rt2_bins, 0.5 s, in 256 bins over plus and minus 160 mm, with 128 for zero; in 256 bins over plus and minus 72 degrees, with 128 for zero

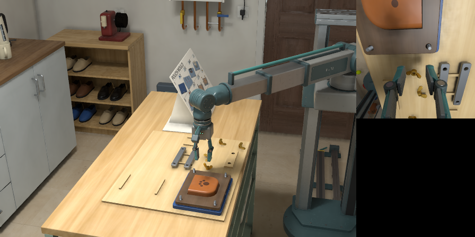R 638 -528 90, 1 2 -100, -3 -100 -2, 36. Base. Camera 2163 -218 996, -87 -23 -43, -25 97 -2

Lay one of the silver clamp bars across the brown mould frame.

0 72 88 114 126 128 128 162 128 128 128
